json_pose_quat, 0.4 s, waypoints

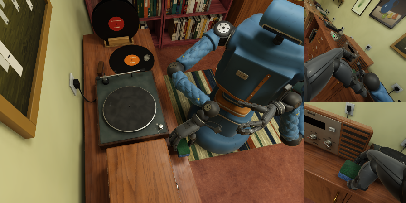R 700 -122 67, 33 17 -93, 72 -68 13, 53, tips 17 11 123, 27 82 125, 6 81 125, -16 80 121. L 522 19 251, 35 -91 -22, -93 -37 3, 96, tips 17 13 122, 29 -106 124, 6 -107 125, -18 -107 121. Camera 1047 -79 923, -46 -29 -84, -57 82 3
{"right": {"position": [0.700, -0.122, 0.067], "rotation": [0.010, -0.897, -0.398, -0.191], "gripper": 0.053, "thumb": [0.017, 0.011, 0.123], "index": [0.027, 0.082, 0.125], "middle": [0.006, 0.081, 0.125], "ring": [-0.016, 0.080, 0.121]}, "left": {"position": [0.522, 0.019, 0.251], "rotation": [0.361, 0.652, -0.431, 0.510], "gripper": 0.096, "thumb": [0.017, 0.013, 0.122], "index": [0.029, -0.106, 0.124], "middle": [0.006, -0.107, 0.125], "ring": [-0.018, -0.107, 0.121]}}

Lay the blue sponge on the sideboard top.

{"right": {"position": [0.710, -0.120, 0.027], "rotation": [0.011, -0.896, -0.399, -0.195], "gripper": 0.038, "thumb": [0.017, 0.016, 0.123], "index": [0.027, 0.079, 0.125], "middle": [0.006, 0.079, 0.124], "ring": [-0.016, 0.079, 0.121]}, "left": {"position": [0.522, 0.018, 0.251], "rotation": [0.361, 0.651, -0.431, 0.510]}}
